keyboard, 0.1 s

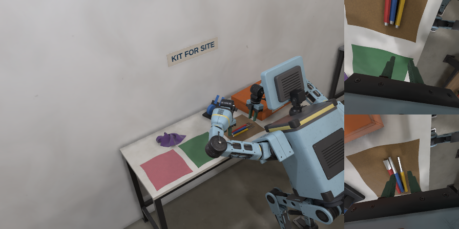R 403 1124 1490, -14 99 -9, 50 -1 -86, 31. L 210 1108 1348, -1 100 0, 51 0 -86, 34. Base. Camera 1213, -7 56 82, 99 13 0

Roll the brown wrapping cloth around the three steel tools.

R> d11 f5 s4 i1 l2 L> d11 f9 w1 x2
